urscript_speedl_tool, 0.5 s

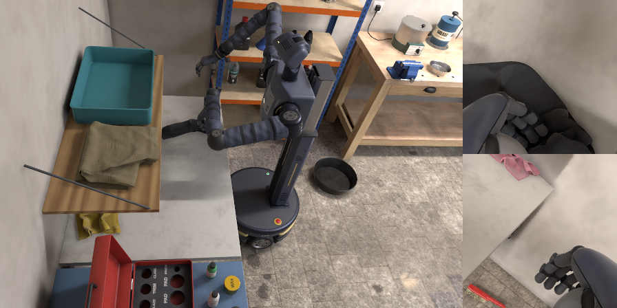R 16 1309 1834, -9 100 -2, -98 -9 -20, 55, tips 15 12 124, 21 82 125, 4 82 125, -13 82 122, -27 84 109. L 70 1370 1458, 47 87 -17, 81 -50 -31, 33, tips 15 -22 124, 21 -71 125, 4 -70 125, -13 -70 122, -28 -72 109. Base. Camera 2204, 10 73 68, 99 -13 0

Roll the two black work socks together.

speedl(in_tool([0.000, 0.000, 0.000, 0.00, 0.00, 0.00]), a=5) # right
rq_move(109) # right
set_thumb([0.000, 0.000, 0.000]) # right
set_index([0.000, 0.000, 0.000]) # right
set_middle([0.000, 0.000, 0.000]) # right
set_ring([0.000, 0.000, 0.000]) # right
set_little([0.000, 0.000, 0.000]) # right
speedl(in_tool([0.000, -0.029, -0.020, 0.29, -0.01, 0.00]), a=5) # left
rq_move(169) # left
set_thumb([0.000, -0.002, 0.000]) # left
set_index([0.000, 0.003, 0.001]) # left
set_middle([0.000, 0.000, 0.000]) # left
set_ring([0.000, 0.000, 0.000]) # left
set_little([0.000, 0.000, 0.000]) # left
set_base([0.000, 0.000, 0.000])
